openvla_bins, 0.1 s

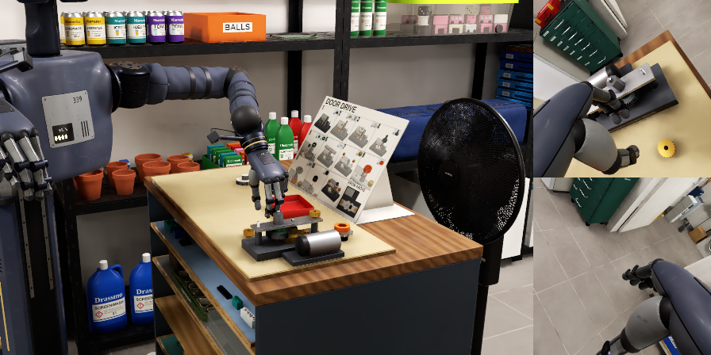R -374 7 953, 0 96 29, 82 17 -55, 96, tips 15 -12 123, 21 106 124, 4 106 125, -13 107 122, -28 104 102. L -5 73 1494, 0 95 30, -56 -25 79, 37, tips 15 -21 124, 24 -73 125, 7 -73 125, -10 -41 66, -21 -39 60. Base. Camera 590, 0 -96 -29

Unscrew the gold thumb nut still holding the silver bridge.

128 128 128 128 128 128 255 128 128 128 128 128 128 128 128 128 128 128 128 128 128 128 134 126 126 128 152 134 99 128 128 128 128 128 128 128 128 128 128 128 128 128 128 128 128 128 128
